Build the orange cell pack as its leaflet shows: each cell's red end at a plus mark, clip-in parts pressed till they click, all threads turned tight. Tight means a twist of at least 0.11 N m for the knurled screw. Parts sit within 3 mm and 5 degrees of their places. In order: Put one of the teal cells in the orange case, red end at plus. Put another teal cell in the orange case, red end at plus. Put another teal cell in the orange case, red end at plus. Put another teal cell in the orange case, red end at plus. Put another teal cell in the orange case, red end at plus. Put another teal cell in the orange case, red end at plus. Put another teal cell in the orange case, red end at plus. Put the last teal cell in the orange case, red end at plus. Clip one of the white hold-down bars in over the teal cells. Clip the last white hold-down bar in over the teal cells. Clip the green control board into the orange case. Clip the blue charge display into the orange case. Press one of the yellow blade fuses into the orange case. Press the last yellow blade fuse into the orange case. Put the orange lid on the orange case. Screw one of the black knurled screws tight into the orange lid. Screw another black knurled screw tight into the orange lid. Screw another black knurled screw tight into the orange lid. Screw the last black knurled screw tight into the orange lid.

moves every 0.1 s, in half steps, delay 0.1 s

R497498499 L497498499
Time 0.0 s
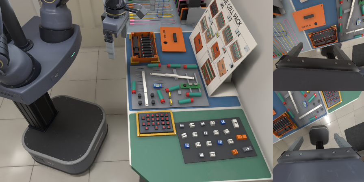C551 R485630404500600500468500405110e414547381 L524636489500600500468500405110e451551507

B504497498
B513489494
B524479489
B533471485
B540465482
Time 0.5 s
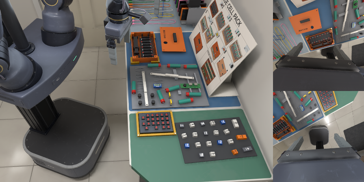C551 R489630394500600500466500406110e417547375 L529636477500600500466500406110e456551500

B541464481
B539467482
B532473485
B522481489
B510491495
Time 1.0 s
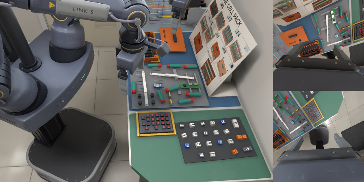C551 R499630364500600500460500408110e425547349 L544636445500600500460500408110e473551471

hold
hold
hold
hold
hold
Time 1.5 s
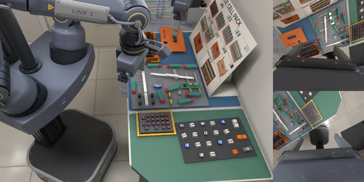C551 R499630363500600500460500408110e426547346 L545636443500600500460500408110e475551468

hold
hold
R475498480 L488520500500494500460
R448500457 L477546501500486500460
R426500438 L463570502500480500460
R414498427 L454590506500474500460
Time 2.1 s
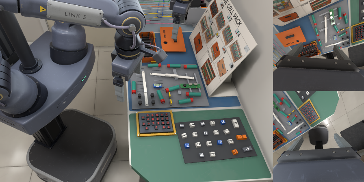C551 R496630360500600500460500408110e421545343 L544639443500600500463500407109e475551468

R409498423 L449602507500470500460
R406498423 L449606507501470497460
R407498424 L449606507501470497460
R409500423 L451602506500470500465
R409500423 L456590505500474500500
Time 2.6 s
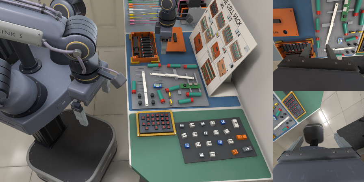C551 R470630338501600500460500408110e397542335 L530668445500600500490500400044e479554466

R410500425 L463576505500478500500
R423498438 L478550503
R439498451 L491530501
R465498473 L498512501
hold
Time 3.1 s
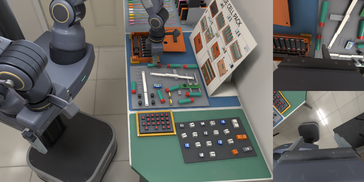C551 R449630320500600500460500408110e377544334 L523686445500600500506500400024e488559461

hold
hold
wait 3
R497498499 L497498499
hold
hold
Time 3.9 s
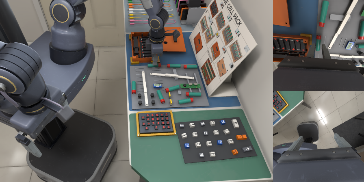C551 R448630319500600500460500408110e376544334 L523687445500600500505500400024e488559461

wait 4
L499514503
L499530503
L499530503499500498500
L499520503
L498510501
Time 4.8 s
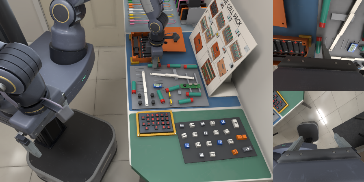C551 R448630319500600500460500408110e376544334 L523692446500600500505500400024e491562460

hold
hold
hold
L498498501500500500476
hold
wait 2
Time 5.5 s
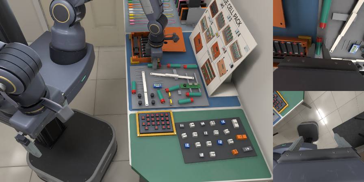C551 R448630319500600500460500408110e376544334 L523693446500600500505500400021e492563460

hold
hold
L497488499
L497468499
L495454518
L491456549
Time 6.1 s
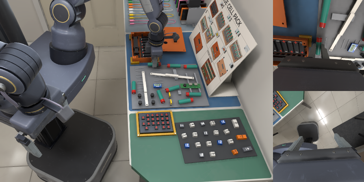C551 R448630319500600500460500408110e376544334 L523690446500600500505500400017e490561461

L486468581
L482486600
L481498610
L482500615
L482500615
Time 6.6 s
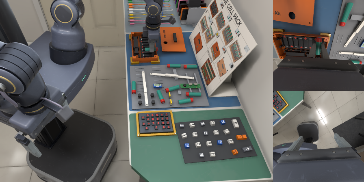C551 R448630319500600500460500408110e376544334 L520683468500600499505499400017e481557474

L479500614
L480500609
L483498595
L487504564
L494512530
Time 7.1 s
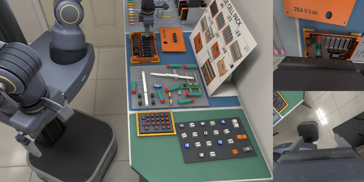C551 R448630319500600500460500408110e376544334 L515684497500600499505499400016e475558487

L499514506
hold
hold
L497498499
hold
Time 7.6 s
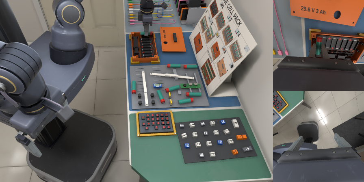C551 R448630319500600500460500408110e376544334 L515686501500600500505500400016e476560489

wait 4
L497510499
L497522499
L497524499
L497522499
L498514501
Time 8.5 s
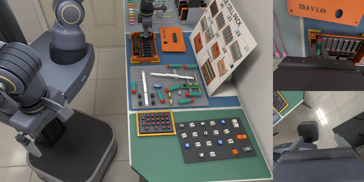C551 R448630319500600500460500408110e376544334 L514690500500600500505500400016e479562489

L498508501
L497502499
hold
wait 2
L499500498500500500510
L500500500500500500508
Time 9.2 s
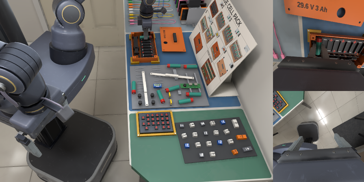C551 R448630319500600500460500408110e376544334 L514693500500600500505500400016e480564490

L498498501
hold
hold
hold
L497486499
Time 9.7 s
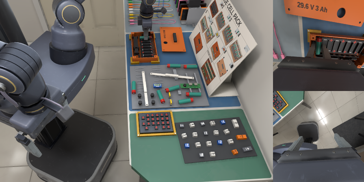C551 R448630319500600500460500408110e376544334 L514693501500600500505500400024e480564490

L497464499
L506454480500498500500
L519462445500496500500
L531476413500496500500
L536490395500496500500
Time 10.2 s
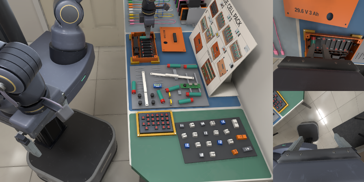C551 R448630319500600500460500408110e376544334 L517684493500600500507500400024e477559486

L539496384500496500500
L541498380500496500500
L540500386500496500500
L540500383499494498500e534514446
L542500382499494498500
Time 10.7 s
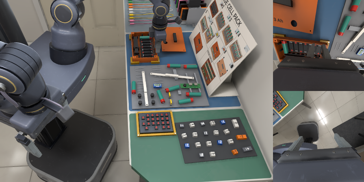C551 R448630319500600500460500408110e376544334 L529684461500600500511500401024e485559471

L541498384498496501500
L540498383498496501500
L542500382499496498500
L540500383499496498500
L540498383499496498500
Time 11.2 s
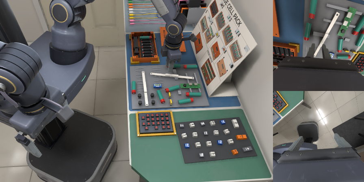C551 R448630319500600500460500408110e376545334 L540684429500600500516500401024e494564454

L540498383500494500500
L543500383500494500500
L539500391499496498500
L534500402499496498500
L522504435
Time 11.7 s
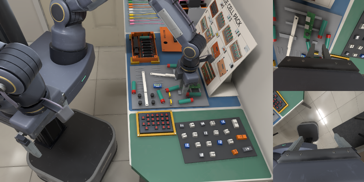C551 R448630319500600500460500408110e375545334 L551684398500600500520500402024e500575434

L510512472
L502514496
hold
hold
hold
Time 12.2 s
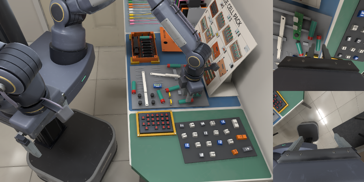C551 R448630319500600500460500408110e375545334 L554687392500600500521500402024e502580428

hold
hold
L499500503
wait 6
L499514503
L501528502
L501530502
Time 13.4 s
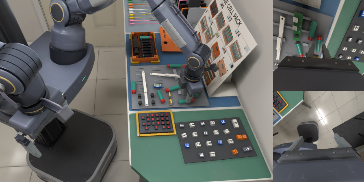C551 R448630319500600500460500408110e375545334 L554689392500600500521500402024e502581428

L500520500
hold
L498500501
hold
hold
L498498501498500501475
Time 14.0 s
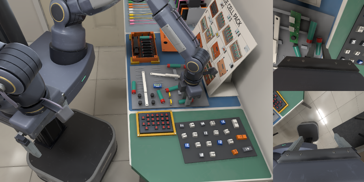C551 R448630319500600500460500408110e375545334 L554693392500600500521500402024e504584427

hold
hold
hold
hold
hold
L498488501
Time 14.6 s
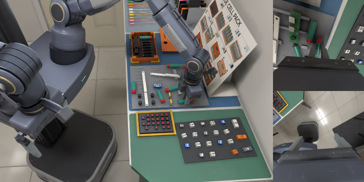C551 R448630319500600500460500408110e375545334 L554693392500600499521499402017e504584427

L498466501
L492454520500502500500
L477456553500504500500
L464468588500504500500
L454486609500504500500
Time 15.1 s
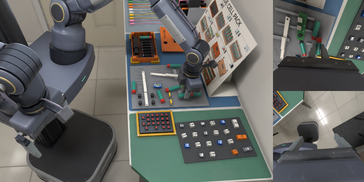C551 R448630319500600500460500408110e375545334 L552685397500600499520499402017e501577432

L452496620501506502500
L450498624501506502500
L448500622500506500500
L451500618
L450498621501504502500
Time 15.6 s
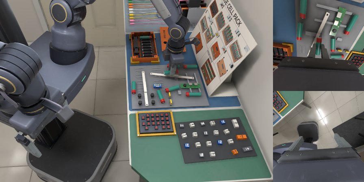C551 R448630319500600500460500408110e376545334 L539683428500600499515499401017e494564451

L450498624501506502500
L451500618502506499500
L450500621502506499500
L452498617
L450498621501504502500
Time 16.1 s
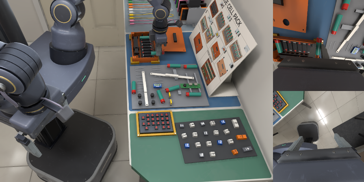C551 R448630319500600500460500408110e376544334 L526684461501600500510500400017e485559470

L454498612500506500500
L459500598
L471504569500504500500
L486512530
L495514508503500501500
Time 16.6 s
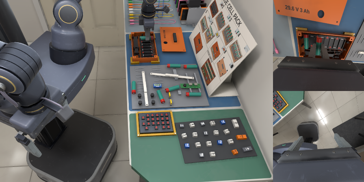C551 R448630319500600500460500408110e376544334 L515684489500600499506499400016e476558483

hold
L499500498
hold
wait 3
L499498498
hold
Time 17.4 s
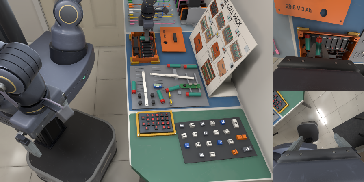C551 R448630319500600500460500408110e376544334 L515686490500600500506500400016e478559484

hold
L497498499
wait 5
L500510500
L500522500
L498524501
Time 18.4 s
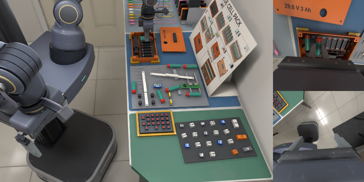C551 R448630319500600500460500408110e376544334 L515688489500600500506500400016e479559483

L497522499
L497516499
L498510501
L498504501
hold
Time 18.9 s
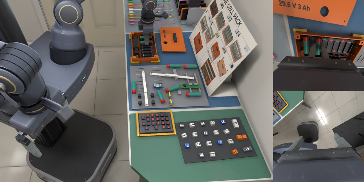C551 R448630319500600500460500408110e376544334 L515693490500600500506500400016e483563484

hold
L499498498500500500510
L499498498500500500508
hold
hold
hold
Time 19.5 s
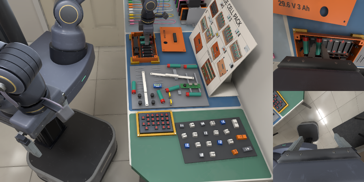C551 R448630319500600500460500408110e376544334 L515693489500600500506500400025e483563484

hold
L498496501
L497476499
L496456493499506498500
L487456458499528498500
L481468419500552500500
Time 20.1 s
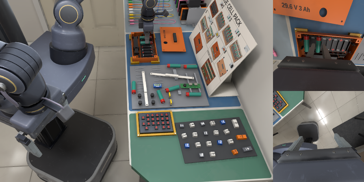C551 R448630319500600500460500408110e376544334 L515688489500600500504500400024e479560484

R497500499 L476482387501568502500
L471494376500572500500
L469500369500576500500e515494461
L470500367500578500500
L470500367500576500500
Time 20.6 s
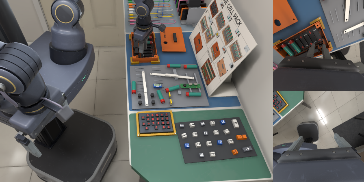C551 R448630319500600500460500408110e376544334 L509684460500600500446500416024e478555474

L469500369500576500500
L468500368498578501500
L471500371498576501500
L474500383497568499500
L477502403497556499500
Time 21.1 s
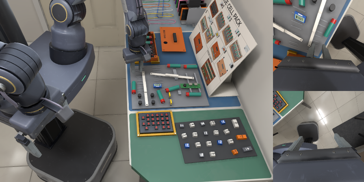C551 R448630319500600500460500408110e376544334 L501684424500600501404500473024e485556457

L485510445500534500500
L495516484
L500512500
hold
hold
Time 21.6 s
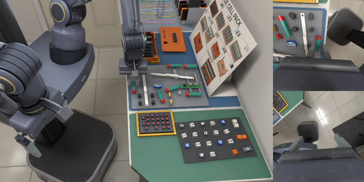C551 R448630319500600500460500408110e376544334 L498687410500600500400500500024e489560448

hold
hold
hold
L499500503
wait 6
L500514500
L500526500
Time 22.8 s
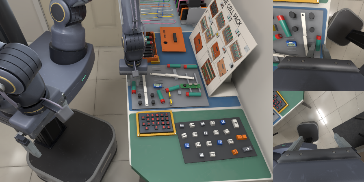C551 R448630319500600500460500408110e376544334 L498687410500600500400500500024e489560448

L500526500
L500518500
L498510501
hold
hold
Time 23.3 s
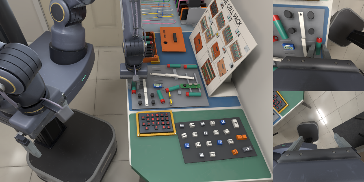C551 R448630319500600500460500408110e376544334 L499693410500600500400500500024e492563443

L498498501498500501475
hold
hold
hold
hold
hold
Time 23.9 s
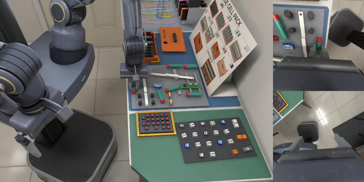C551 R448630319500600500460500408110e376544334 L499693410500600499400500500017e493563444

L498496501
L498478501
L500460507500496500500
L507456536500474500500
L515462567500450500500
L524478595500432500500
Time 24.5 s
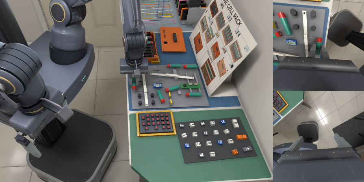C551 R448630319500600500460500408110e376544334 L499686413500600500400500492016e489559451

L526494609500426500500
L527500614502424499500
L526498617502422499500
L527498614500422500500
L528500616500422500500
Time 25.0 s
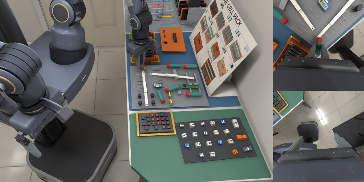C551 R448630319500600500460500408110e376544334 L507683442500600500428500430016e481555466

L528500616501424502500
L527498614501426502500
L524498602502434499500
L518500582502446499500
L510508548500468500500
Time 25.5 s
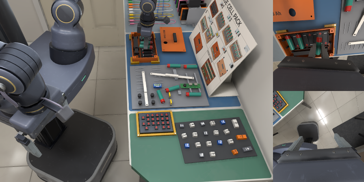C551 R448630319500600500460500408110e376544334 L514684472500600500491500400016e478556477

L502516518
L498512501
L497502499502500499500
hold
hold
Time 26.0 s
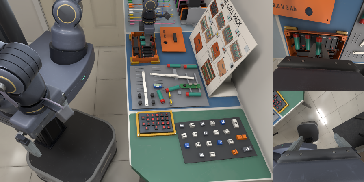C551 R448630319500600500460500408110e376544334 L516686479500600500505500400016e480558479

hold
hold
L499498498
L498498497
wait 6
L498510501
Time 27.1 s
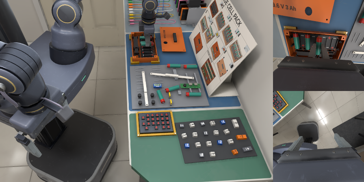C551 R448630319500600500460500408110e376544334 L516686478500600500505500400016e480558479

L498522501
L498526501
L500520500499500498500
L498516501
L498510501
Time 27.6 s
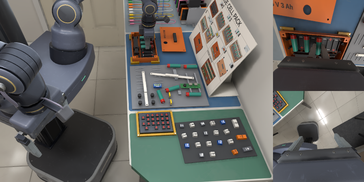C551 R448630319500600500460500408110e376544334 L516691478500600500505500400016e484561479

hold
hold
hold
L497498499500500500510
L497498499500500500508
hold
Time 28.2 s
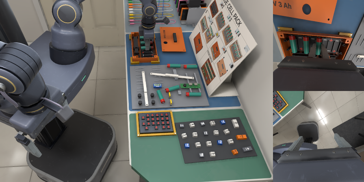C551 R448630319500600500460500408110e376544334 L516693478500600499505499400016e485562479

hold
L498486501
L498464501
L501454476500512500500
L508462435500534500500
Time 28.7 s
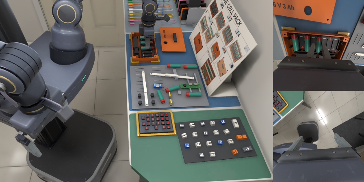C551 R448630319500600500460500408110e376544334 L516688478500600500504500400024e482560479

L514478400500550500500
L517490379500560500500e520502461
L516498368500564500500e530510454
L518500366500564500500e535514448
L519500365499564498500
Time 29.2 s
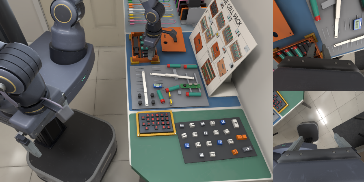C551 R448630319500600500460500408110e376544334 L520684448500600500454500411024e484558470

L519500368499564498500
L516500368500564500500
L518500366500564500500
L516498375499560498500
L514498386499554498500
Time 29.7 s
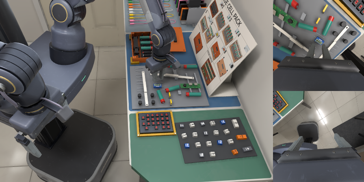C551 R448630319500600500460500408110e375544334 L525684411500600500412500453024e494564453

L510504420500538500500
L505514463498518501500
L500516493
hold
hold
